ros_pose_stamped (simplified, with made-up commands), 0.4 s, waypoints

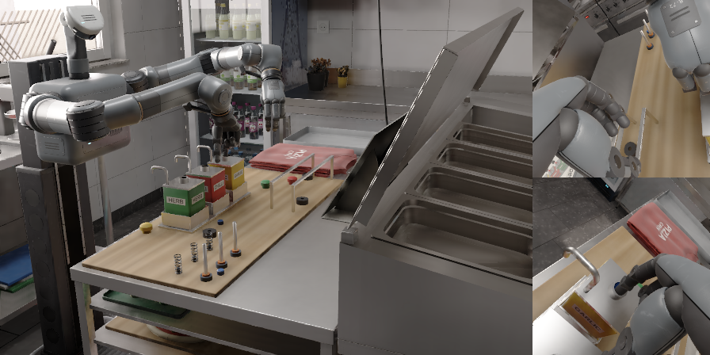R 530 49 165, 2 -10 -99, -16 98 -10, 56, tips 17 -5 123, 28 90 126, 6 44 75, -13 40 67. L 624 175 239, -2 0 -100, -57 82 1, 36, tips 17 -21 124, 26 -73 124, 6 -73 124, -13 -40 67. Base. Camera 1390 -1450 649, -41 86 -31, 90 43 -2
right_pose: {position: {x: 0.5303, y: 0.0491, z: 0.1654}, orientation: {x: -0.079, y: 0.996, z: -0.051, w: 0.004}}
right_gripper: {position: 0.0558}
right_thumb: {thumb_x: 0.0167, thumb_y: -0.0053, thumb_z: 0.1235}
right_index: {index_x: 0.0275, index_y: 0.0903, index_z: 0.1258}
right_middle: {middle_x: 0.0056, middle_y: 0.0438, middle_z: 0.0748}
right_ring: {ring_x: -0.0131, ring_y: 0.0400, ring_z: 0.0670}
left_pose: {position: {x: 0.6237, y: 0.1750, z: 0.2389}, orientation: {x: 0.296, y: -0.955, z: -0.004, w: 0.007}}
left_gripper: {position: 0.0356}
left_thumb: {thumb_x: 0.0168, thumb_y: -0.0207, thumb_z: 0.1237}
left_index: {index_x: 0.0259, index_y: -0.0727, index_z: 0.1243}
left_middle: {middle_x: 0.0056, middle_y: -0.0730, middle_z: 0.1244}
left_ring: {ring_x: -0.0131, ring_y: -0.0402, ring_z: 0.0667}
base: {forward: 0.0000, left: 0.0000, turn_left: 0.000}

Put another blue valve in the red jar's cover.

right_pose: {position: {x: 0.5307, y: 0.0490, z: 0.1779}, orientation: {x: -0.080, y: 0.995, z: -0.051, w: 0.005}}
right_gripper: {position: 0.0587}
right_thumb: {thumb_x: 0.0167, thumb_y: -0.0054, thumb_z: 0.1233}
right_index: {index_x: 0.0281, index_y: 0.0966, index_z: 0.1249}
right_middle: {middle_x: 0.0056, middle_y: 0.0440, middle_z: 0.0734}
right_ring: {ring_x: -0.0131, ring_y: 0.0399, ring_z: 0.0671}
left_pose: {position: {x: 0.6233, y: 0.1745, z: 0.2391}, orientation: {x: 0.296, y: -0.955, z: -0.004, w: 0.007}}
left_gripper: {position: 0.0359}
left_thumb: {thumb_x: 0.0169, thumb_y: -0.0208, thumb_z: 0.1238}
left_index: {index_x: 0.0263, index_y: -0.0740, index_z: 0.1252}
left_middle: {middle_x: 0.0056, middle_y: -0.0734, middle_z: 0.1246}
left_ring: {ring_x: -0.0132, ring_y: -0.0404, ring_z: 0.0666}
base: {forward: -0.0001, left: 0.0000, turn_left: 0.000}
